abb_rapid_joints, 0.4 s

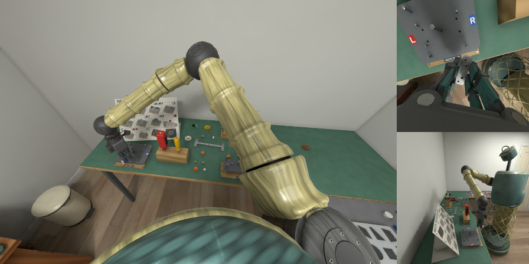R joints 111 6 56 96 -69 -59 -39, 683 151 117, -1 -1 -100, -90 -44 1, 20. Torso joints 672. Base. Head -24 44. Camera 125 -34 725, 66 -30 -69, -41 -91 0
MoveAbsJ [110.8,6.2,56.4,95.9,-68.6,-59.3,-39.2], vmax, fine, tool0;
g_MoveTo 20.1;
Set_torso [672.5];
Set_base [0.0,0.0,0.0];
Set_head [-24.4,43.9];

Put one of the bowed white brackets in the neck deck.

MoveAbsJ [106.6,4.3,59.4,84.7,-68.5,-64.4,-63.0], vmax, fine, tool0;
g_MoveTo 0.4;
Set_torso [673.3];
